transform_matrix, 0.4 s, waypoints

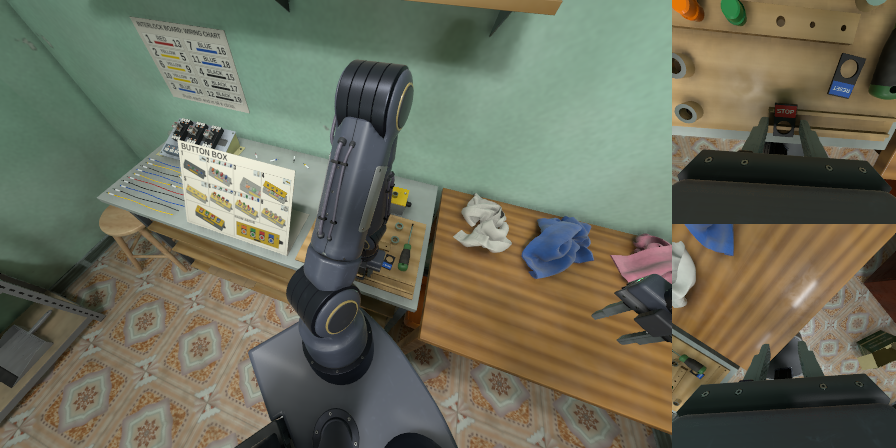R 523 -118 1037, 0 0 -100, -8 -100 0, 39. L 237 298 816, 0 0 -100, 64 -77 0, 44. Base. Head 60 55. Camera 9 62 1533, 29 49 -82, 86 -50 0
right matrix: 0.997 -0.076 0.000 0.523 -0.076 -0.997 0.003 -0.118 0.000 -0.003 -1.000 1.037; gripper: 0.039
left matrix: 0.771 0.637 -0.002 0.237 0.637 -0.771 -0.002 0.298 -0.003 0.000 -1.000 0.816; gripper: 0.044
base: 0.000 0.000 0.000
head: 1.043 0.964

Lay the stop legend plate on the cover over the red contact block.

right matrix: 0.997 -0.076 0.000 0.523 -0.076 -0.997 0.003 -0.117 0.000 -0.003 -1.000 1.036
left matrix: 0.771 0.637 -0.001 0.238 0.637 -0.771 -0.002 0.298 -0.002 0.001 -1.000 0.808; gripper: 0.039
